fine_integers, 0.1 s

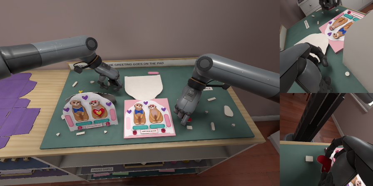R 408 -185 53, 0 0 -100, -78 62 0, 21, tips 17 20 108, 26 71 108, 6 44 65, -13 42 58. L 560 136 54, -15 7 -99, -2 100 7, 12, tips 17 -27 108, 26 -66 109, 6 -44 75, -13 -40 66. Base. Camera 127 -1 556, 63 0 -78, -1 -100 0
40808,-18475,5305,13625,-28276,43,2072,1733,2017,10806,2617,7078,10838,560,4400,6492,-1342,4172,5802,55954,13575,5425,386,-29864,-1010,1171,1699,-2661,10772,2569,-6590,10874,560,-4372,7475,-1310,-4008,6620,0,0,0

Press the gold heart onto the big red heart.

41220,-15948,5355,17451,-26100,58,613,1879,2328,10696,2622,6738,10752,560,4402,6483,-1338,4227,5810,57367,17917,5432,4338,-29212,-568,1193,1710,-2667,10772,2575,-6608,10861,560,-4375,7452,-1329,-3994,6576,2,0,-5
